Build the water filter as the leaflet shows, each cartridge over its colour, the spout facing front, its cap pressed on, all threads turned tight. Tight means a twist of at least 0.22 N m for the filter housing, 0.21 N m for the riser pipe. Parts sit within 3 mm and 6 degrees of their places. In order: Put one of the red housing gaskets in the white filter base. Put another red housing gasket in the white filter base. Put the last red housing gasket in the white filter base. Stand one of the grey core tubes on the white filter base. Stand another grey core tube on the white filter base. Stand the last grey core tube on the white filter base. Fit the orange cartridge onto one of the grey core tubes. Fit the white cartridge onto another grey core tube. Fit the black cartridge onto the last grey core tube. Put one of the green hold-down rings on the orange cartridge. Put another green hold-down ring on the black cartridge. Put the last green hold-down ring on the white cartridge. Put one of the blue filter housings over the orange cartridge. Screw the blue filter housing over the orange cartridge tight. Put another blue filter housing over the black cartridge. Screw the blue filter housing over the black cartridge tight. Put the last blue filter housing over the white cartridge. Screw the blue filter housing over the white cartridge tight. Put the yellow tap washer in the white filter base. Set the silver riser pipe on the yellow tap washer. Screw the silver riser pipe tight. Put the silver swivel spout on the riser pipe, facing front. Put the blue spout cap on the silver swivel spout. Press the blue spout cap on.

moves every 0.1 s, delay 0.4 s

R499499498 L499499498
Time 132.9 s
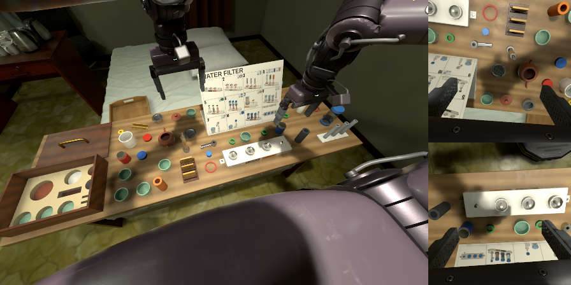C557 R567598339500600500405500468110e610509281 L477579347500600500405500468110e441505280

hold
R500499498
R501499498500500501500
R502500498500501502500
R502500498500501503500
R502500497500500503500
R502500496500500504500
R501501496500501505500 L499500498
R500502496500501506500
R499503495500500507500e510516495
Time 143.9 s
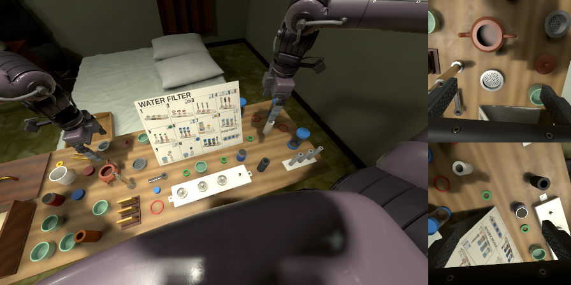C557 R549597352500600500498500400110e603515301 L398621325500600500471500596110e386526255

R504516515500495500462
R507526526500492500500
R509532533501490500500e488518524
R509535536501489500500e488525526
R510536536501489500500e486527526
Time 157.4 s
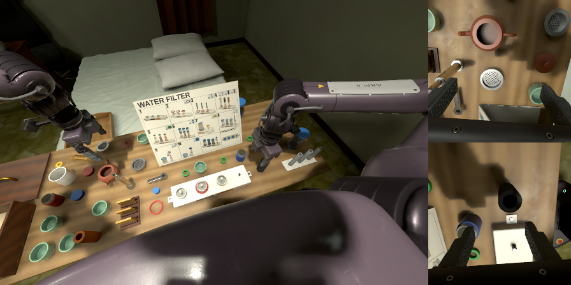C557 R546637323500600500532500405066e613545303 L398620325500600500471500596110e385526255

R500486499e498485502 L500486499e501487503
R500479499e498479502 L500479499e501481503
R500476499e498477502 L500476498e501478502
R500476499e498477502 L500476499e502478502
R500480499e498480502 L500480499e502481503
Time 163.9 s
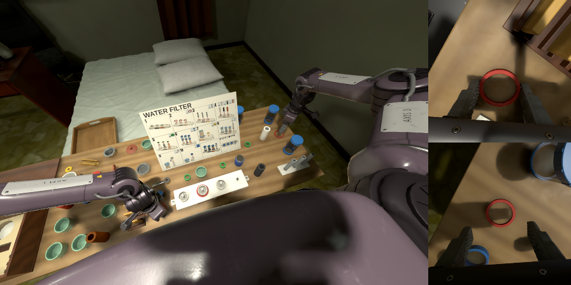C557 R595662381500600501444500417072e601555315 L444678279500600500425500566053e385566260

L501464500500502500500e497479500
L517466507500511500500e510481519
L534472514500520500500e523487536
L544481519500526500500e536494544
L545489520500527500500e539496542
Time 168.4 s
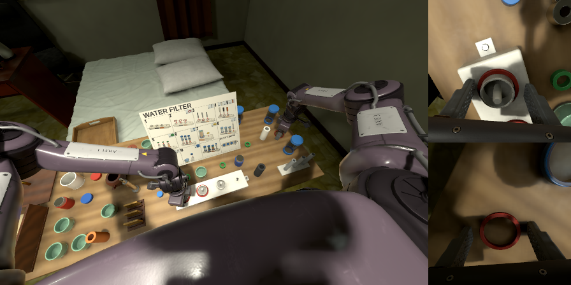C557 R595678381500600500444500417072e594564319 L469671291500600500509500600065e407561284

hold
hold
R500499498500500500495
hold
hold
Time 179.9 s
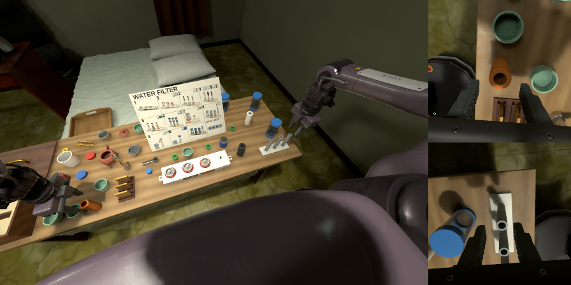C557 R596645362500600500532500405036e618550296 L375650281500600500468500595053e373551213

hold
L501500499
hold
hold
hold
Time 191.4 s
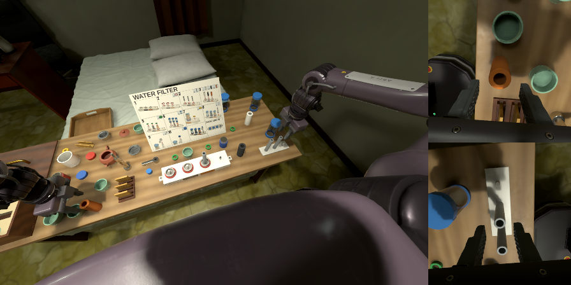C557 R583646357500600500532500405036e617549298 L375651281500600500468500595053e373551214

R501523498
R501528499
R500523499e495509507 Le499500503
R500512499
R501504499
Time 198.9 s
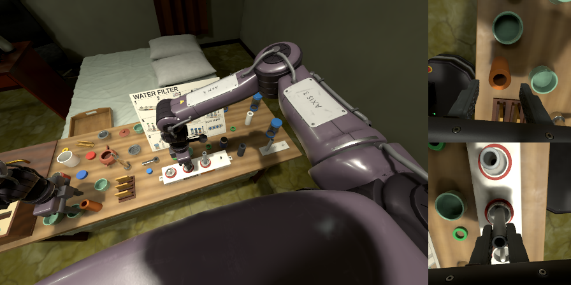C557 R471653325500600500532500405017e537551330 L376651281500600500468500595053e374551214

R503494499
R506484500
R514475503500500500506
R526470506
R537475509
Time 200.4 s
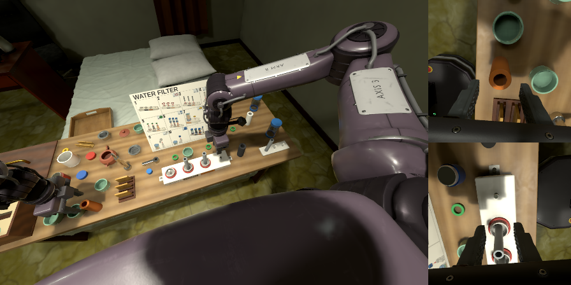C557 R510641336500600500532500405036e580542327 L376651281500600500468500595053e373551213

R549503513
R550504513
R550503513
R549503513
R549503513
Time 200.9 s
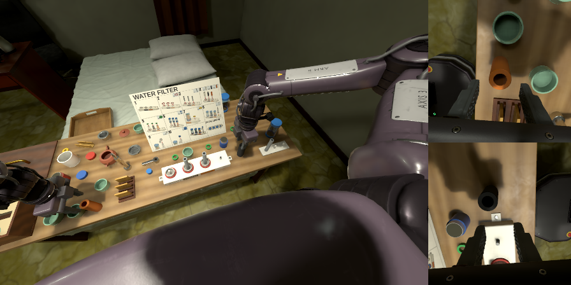C557 R537643344500600500532500405036e601543316 L376651281500600500468500595053e373551213

R544503511
R535502509
R522501505
R509500502
hold
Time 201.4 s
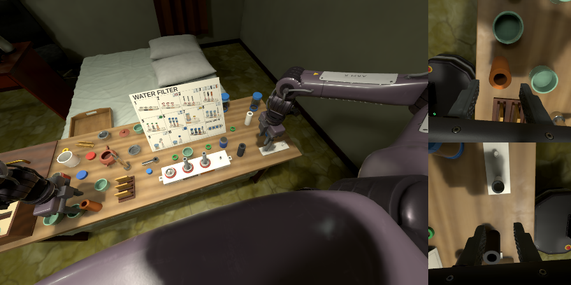C557 R563645351500600500532500405036e613547303 L375651281500600500468500595053e373551214

hold
hold
hold
hold
R499499499
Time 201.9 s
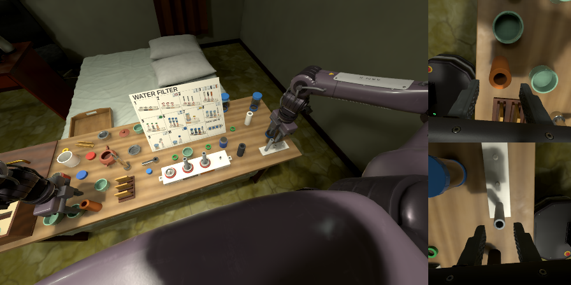C557 R571646354500600500532500405036e615548301 L375651281500600500468500595053e373551214

hold
hold
hold
R500506499
R500514499
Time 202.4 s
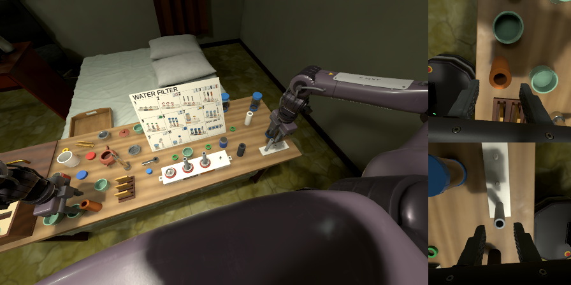C557 R571646354500600500532500405036e615548301 L375651281500600500468500595053e373551214

R501523499e496507507
R501529499e494511509
R501523499
R500511499
R500504498
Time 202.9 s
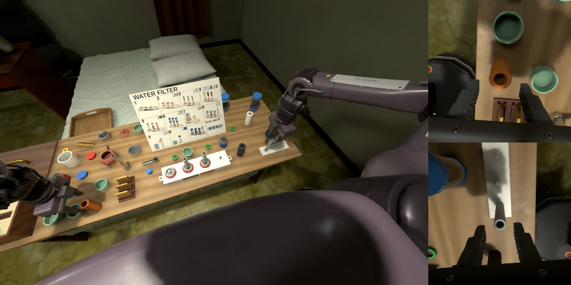C557 R571650354500600500532500405036e614549303 L375651281500600500468500595053e373551214

hold
hold
R501499500500500500478
hold
R500499499
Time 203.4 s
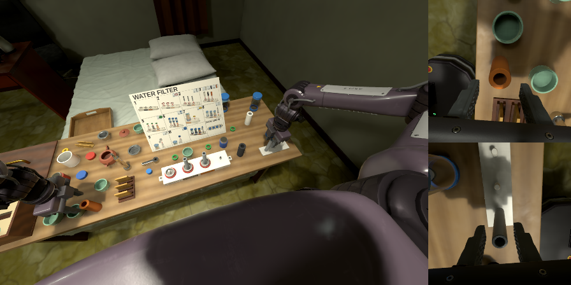C557 R571659353500600500532500405036e613552305 L375651281500600500468500595053e373551213

hold
hold
hold
R500499499500500500494
hold
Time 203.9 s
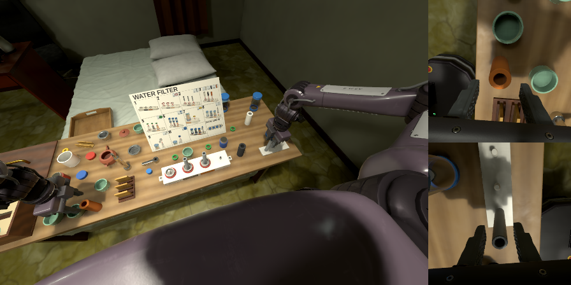C557 R571658353500600500532500405022e613552305 L375651281500600500468500595053e373551214

hold
hold
R501491499
R501482499
R500473499
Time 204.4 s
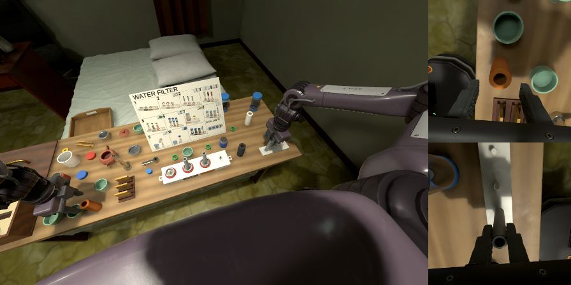C557 R571658353500600500532500405017e612552305 L375651281500600500468500595053e373551214

R498468497
R486471485500500500500
R472478473
R463485468
R460490467e492494511
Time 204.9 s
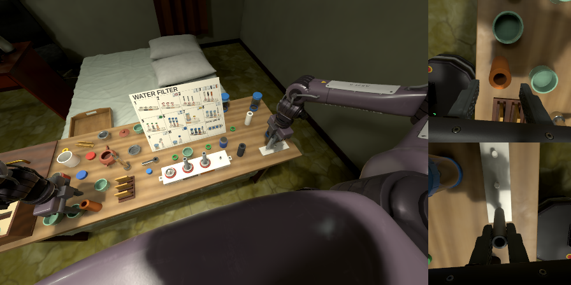C557 R571649353500600500532500405017e615550301 L375651281500600500468500595053e373551213

R459493468e487492517
R457493470
R456494472
R455495474
R454495476
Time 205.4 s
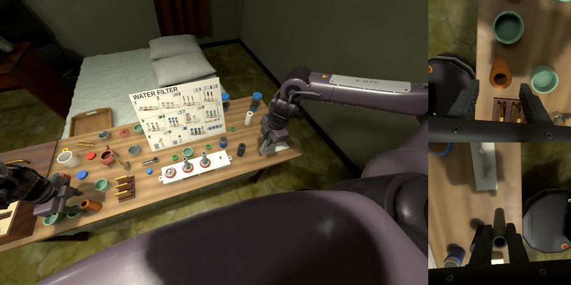C557 R554640339500600500532500405017e613547304 L375651281500600500468500595053e373551214

R453496478e459492531
R452496480e451488530
R452497482e446485526
R451498485e444489521
R450499488e445496517
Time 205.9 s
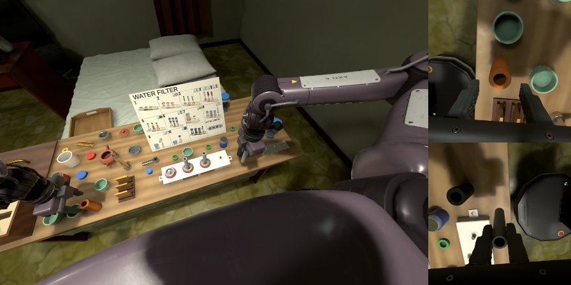C557 R529637325501600500532500405017e595544320 L376651281500600500468500595053e373551214

R449499491e442490511
R450500492e443491506
R450500495e447499502
R450501497e450504499
R450502500e452506496
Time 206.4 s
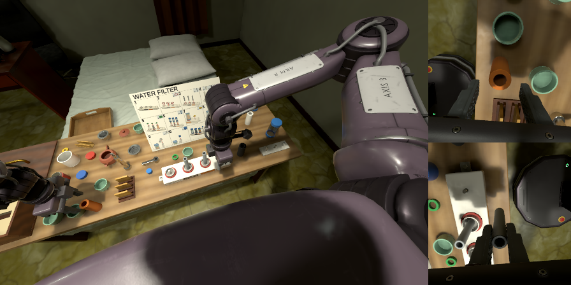C557 R501636316501600500532500405017e564538331 L376651281500600500468500595053e373551214

R450502502e452506492
R449503505e453506489
R452504506
R461505506
R472505505
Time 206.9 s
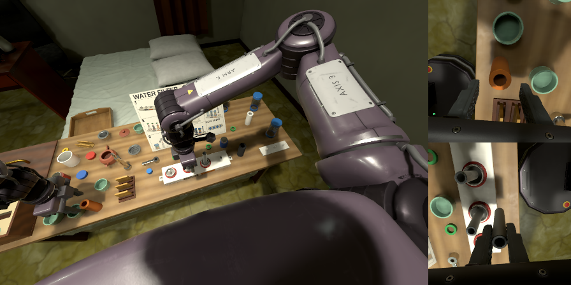C557 R473637315501600500532499405017e536539329 L376651281500600500468500595053e374551214

R486503502
R497500501
hold
hold
hold
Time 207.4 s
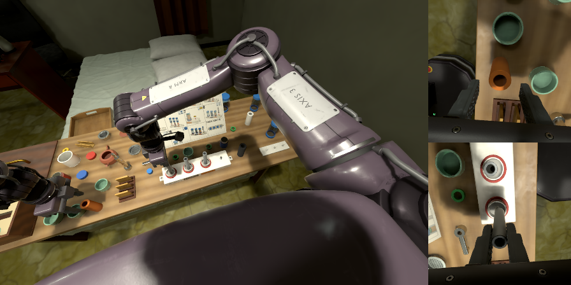C557 R451640317501600500532500405017e520543323 L376651281500600500468500595053e374551214

R501499499
hold
R502499499
hold
hold
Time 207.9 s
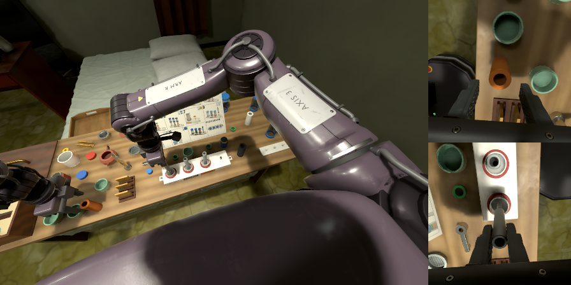C557 R451640318500600500532500405017e519543323 L376651281500600500468500595053e374551214

hold
R502504500
R502509500
R501510499
R501508499
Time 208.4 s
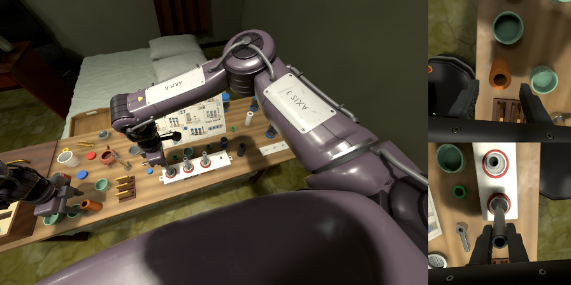C557 R451640318500600500532500405017e520543323 L376651281500600500468500595053e374551214

R501507499
R502508499
R502514499
R501520499
R501516499
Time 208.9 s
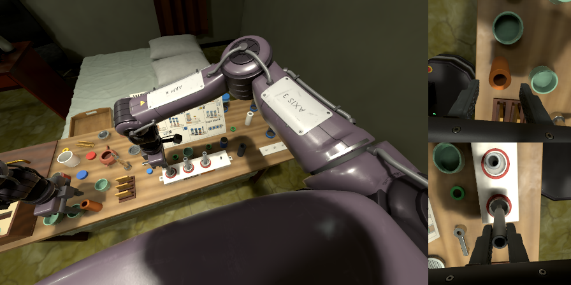C557 R451645318500600500532500405017e519546323 L376651281500600500468500595053e374551214

R501509499
hold
hold
R502500500500500500513 L501506499
L500515499
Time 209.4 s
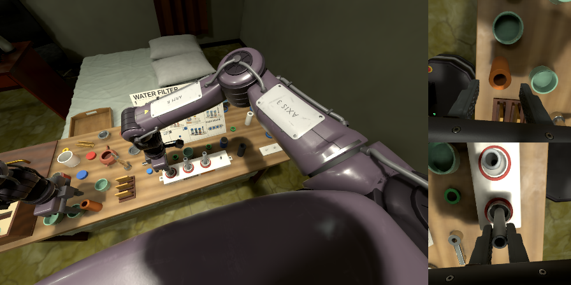C557 R451653318500600500532500405017e518551322 L376651281500600500468500595053e374551214

Re497501499 L500524500e499508510
L501529500
L501522499
L501511499
hold
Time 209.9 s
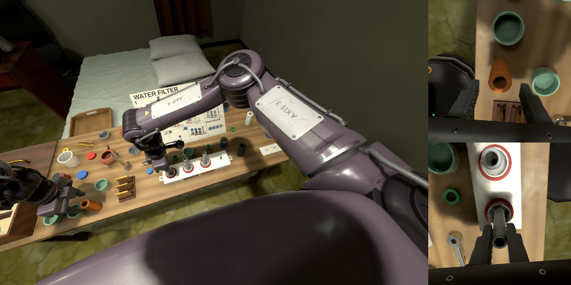C557 R451653318500600500532500405017e517551323 L376656281500600500468500595053e373552216

hold
L501499499501500500477
R501499499
hold
hold
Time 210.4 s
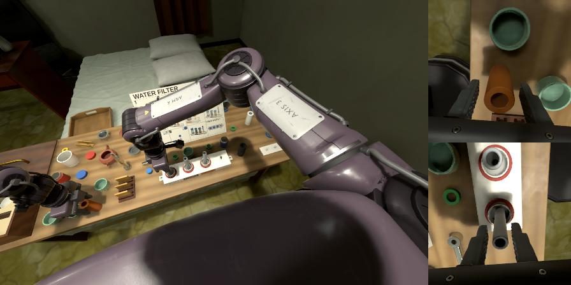C557 R451653318500600500532500405030e517550322 L376663281500600500468500595053e373553218

hold
hold
hold
L501499500500500500494
L501499500500500500493
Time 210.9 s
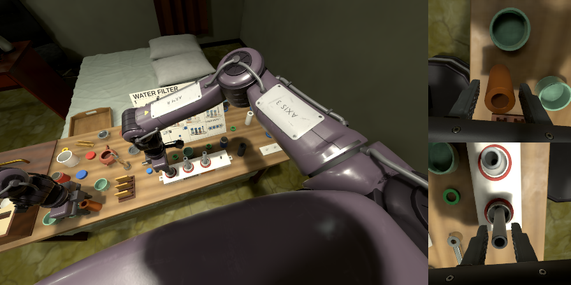C557 R451653318500600500532500405030e517550322 L376664281500600500468500595037e373553218

L501499499500500500504
hold
hold
hold
hold
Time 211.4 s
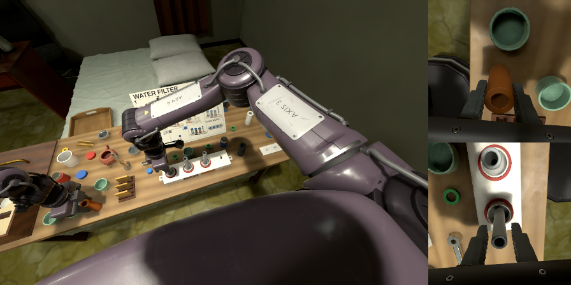C557 R451653318500600500532500405030e517550322 L376664281500600500468500595033e373553218

hold
hold
hold
L502499500
L502498500
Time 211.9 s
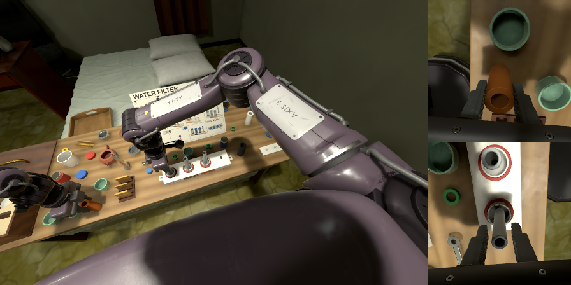C557 R451653318500600500532500405030e517550322 L376664281501600500468500595033e373553218

hold
hold
hold
R505488501 L502489499500500501500
R510477504500500501523 L502477499
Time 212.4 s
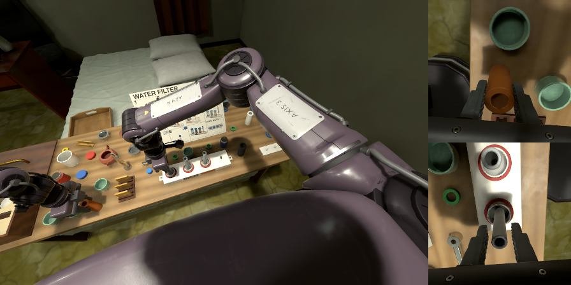C557 R451653318500600500532500405030e517550322 L376663281501600500468500595033e373553218

R521471509e521479509 L502467499
R532471514500500500500 L504462500
R541481520 L518464507
R545493524 L533470514
R547498527 L541475518
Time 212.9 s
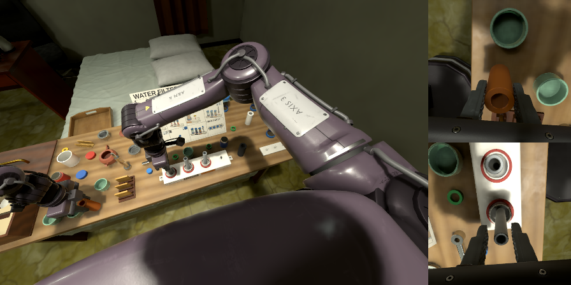C557 R454646319500600500532500405030e524544325 L376657281500600500468500595033e374552214

R547499528e539494506 L544478519
R546500527e537494503 L545479518
R544500527e535496501 L545480517
R544500528e533497499 L545481518e506483540
R544502529e530498498 L546482518e510474543
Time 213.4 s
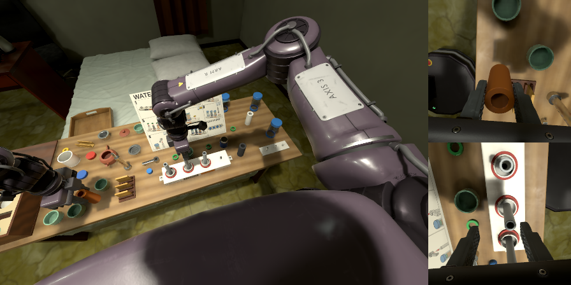C557 R476640332500600500532500405053e546539331 L390641287499600500468500595033e373549221

R543505531e527500497 L546482519e514474543
R542506532 L546483519e518475543
R541506532 L546483518e521479542
R540506533 L546484518e525478541
R540506533e517513498 L546486519e530478540
